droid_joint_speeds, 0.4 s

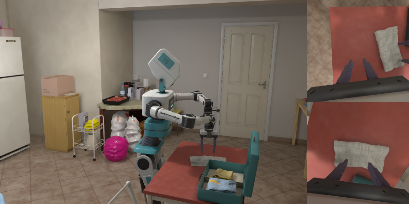R joints 84 28 -95 97 84 -82 -30, 452 -94 100, 0 1 -100, 99 17 0, 80. L joints 89 38 -89 110 85 -89 74, 442 139 171, 8 0 -100, 5 -100 0, 40. Torso joints 389. Base. Camera 553 -2091 895, -25 95 -21, 97 26 0

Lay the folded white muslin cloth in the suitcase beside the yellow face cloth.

[-0.18, -0.14, -0.08, -0.23, -0.17, 0.15, -0.09, 0.37, 0.00, 0.00, 0.00, 0.00, 0.00, 0.00, 0.00, 0.69, 0.000, 0.000, 0.000, 0.000]
